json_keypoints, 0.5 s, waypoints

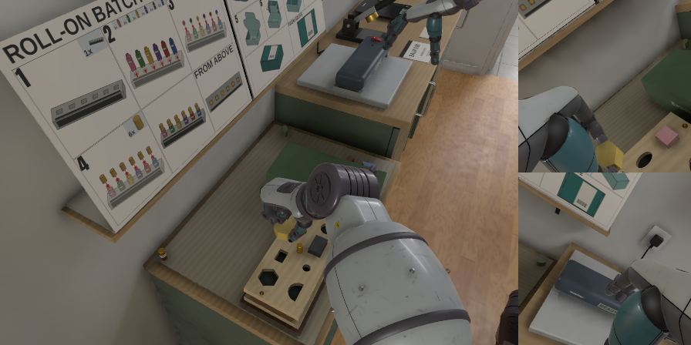R 631 -346 284, 4 0 -100, 100 -2 4, 119, tips 21 -14 152, 30 130 154, 6 130 155. L 617 302 157, 4 -1 -100, -100 7 -5, 20, tips 21 -29 153, 23 -82 155, 9 -55 79. Camera 357 695 783, 45 -55 -70, -79 -62 -2
{"right": {"points": [626.9, -346.2, 403.5, 561.9, -344.8, 281.1, 700.8, -346.9, 286.2], "thumb": [21.3, -13.6, 151.9], "index": [29.9, 129.6, 153.6], "middle": [5.8, 130.3, 154.5]}, "left": {"points": [611.3, 303.3, 276.7, 597.0, 303.6, 155.9, 636.3, 301.0, 157.7], "thumb": [21.3, -28.7, 153.2], "index": [22.8, -82.2, 154.9], "middle": [8.7, -55.0, 79.5]}}

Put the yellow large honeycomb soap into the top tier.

{"right": {"points": [628.1, -345.9, 402.9, 561.7, -344.8, 281.2, 700.7, -347.0, 284.8], "thumb": [21.2, -13.5, 151.9], "index": [30.0, 129.5, 153.6], "middle": [5.7, 130.2, 154.5]}, "left": {"points": [592.2, 377.7, 229.8, 585.2, 376.9, 109.4, 608.7, 380.9, 110.4], "thumb": [22.2, -39.3, 151.3], "index": [23.9, -72.1, 152.7], "middle": [8.7, -55.1, 79.4]}}
